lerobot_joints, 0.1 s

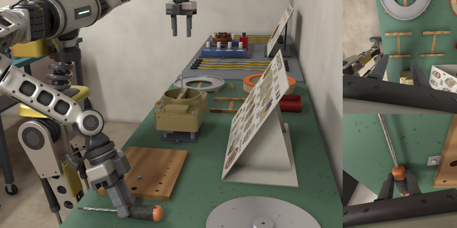R joints 84 84 -122 102 -129 37 40, 403 -482 26, 41 -15 -90, -1 99 -17, 27. L joints 125 74 -111 117 -76 96 -62, 361 324 283, 0 0 -100, 97 -25 0, 50. Torso joints 470. Base. Camera 693 -1163 529, -24 90 -36, 97 24 -4
{"right_j1.pos": 84.1, "right_j2.pos": 84.0, "right_j3.pos": -121.9, "right_j4.pos": 102.1, "right_j5.pos": -129.0, "right_j6.pos": 37.0, "right_j7.pos": 39.9, "right_grip.pos": 25, "left_j1.pos": 124.6, "left_j2.pos": 73.8, "left_j3.pos": -111.4, "left_j4.pos": 117.3, "left_j5.pos": -76.2, "left_j6.pos": 96.4, "left_j7.pos": -61.7, "left_grip.pos": 45, "t1.pos": 470.4, "forward.pos": 0.0, "left.pos": 0.0, "turn_left.pos": 0.0}

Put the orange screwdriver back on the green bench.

{"right_j1.pos": 83.1, "right_j2.pos": 83.2, "right_j3.pos": -122.1, "right_j4.pos": 101.3, "right_j5.pos": -129.9, "right_j6.pos": 36.0, "right_j7.pos": 41.1, "right_grip.pos": 13, "left_j1.pos": 124.6, "left_j2.pos": 73.7, "left_j3.pos": -111.4, "left_j4.pos": 117.3, "left_j5.pos": -76.2, "left_j6.pos": 96.3, "left_j7.pos": -61.7, "left_grip.pos": 45, "t1.pos": 470.4, "forward.pos": 0.0, "left.pos": 0.0, "turn_left.pos": 0.0}
